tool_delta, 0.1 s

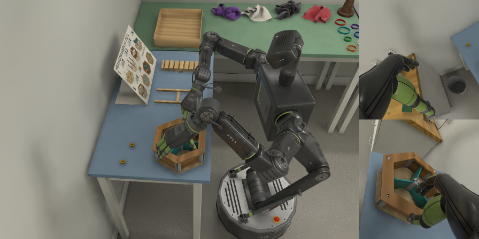R 26 1204 1088, -3 100 -2, -58 -3 -81, 50, tips 14 14 124, 24 79 126, 6 79 126, -10 40 66, -21 39 59. L -36 920 686, 1 100 0, 100 -1 9, 96, tips 15 12 123, 21 -106 124, 4 -106 125, -13 -107 122, -28 -104 102. Base. Camera 2207, -2 75 67, 100 3 0

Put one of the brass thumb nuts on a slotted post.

R500500494500500500499t500500500i500500500m500501500r500500499l500499500 L500500500 B500500500
